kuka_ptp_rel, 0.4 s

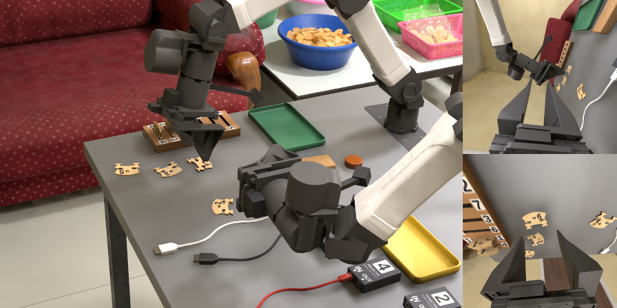R joints 2 36 75 54 87 -10, 508 -286 44, 27 6 -96, -21 98 0, 62. L joints 25 44 101 -59 27 94, 447 -67 144, 4 -100 3, -1 -3 -100, 28. Camera 890 871 797, -31 -79 -53, -94 35 2

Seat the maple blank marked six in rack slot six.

R: PTP_REL {A1 0.00, A2 0.01, A3 0.59, A4 -0.82, A5 0.31, A6 0.01}
R: GRIP(62.1)
L: PTP_REL {A1 -0.16, A2 0.28, A3 -0.48, A4 0.49, A5 -0.96, A6 0.30}
